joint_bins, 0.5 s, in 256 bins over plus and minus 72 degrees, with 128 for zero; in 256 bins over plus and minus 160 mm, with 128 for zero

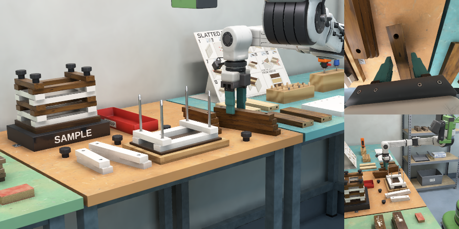R joints 65 76 -86 72 -105 90 -10, 841 -241 866, 0 0 -100, 30 -95 -1, 48. Torso joints 390. Base. Camera -577 856 1280, 83 -50 -23, -52 -85 -3

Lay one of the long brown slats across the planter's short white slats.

128 128 128 128 128 128 128 22 128 128 128 128
